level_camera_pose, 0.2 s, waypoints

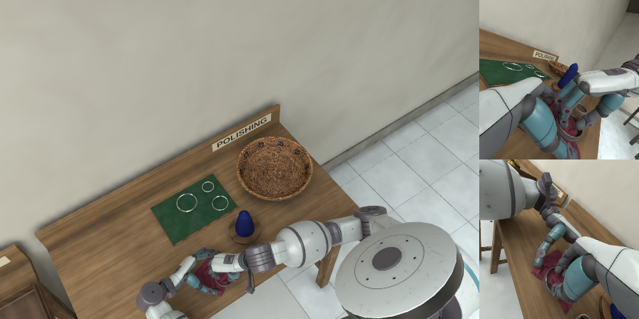R -110 1592 604, -6 100 2, -94 -6 33, 24, tips 21 36 153, 30 81 154, 6 81 154. L -146 1598 617, 85 53 1, -6 11 -99, 118, tips 24 8 152, 30 -130 154, 5 -131 154. Base. Camera 1619, -3 82 57, 100 4 0
R473898401494600502406494533024t500500500i500500500m500500500 L464900404585553501494511401118t500500500i500500500m500500500 B500500500

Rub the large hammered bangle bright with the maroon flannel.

R473899404495600502406495533057t501478502i501510502m498512503 L464901405585553501494511401117t492500499m497501501
